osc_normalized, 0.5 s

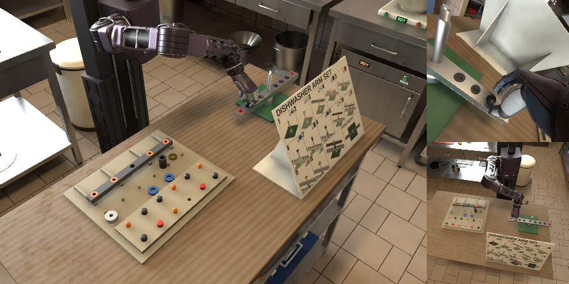R 529 27 83, 3 -1 -100, 97 -22 3, 29, tips 13 19 104, 20 60 106, 5 60 106, -8 34 53, -18 34 49. Base. Camera 981 -1005 913, -37 64 -68, 86 51 1

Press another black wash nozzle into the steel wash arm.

[-0.049, -0.559, 0.070, 0.000, 0.000, 0.000, 0.30, 0.000, 0.000, 0.000, 0.000, 0.000, 0.000, 0.000, 0.000, 0.000, 0.000, -0.001, 0.014, 0.000, 0.000, 0.000, 0.000, 0.000, 0.000]
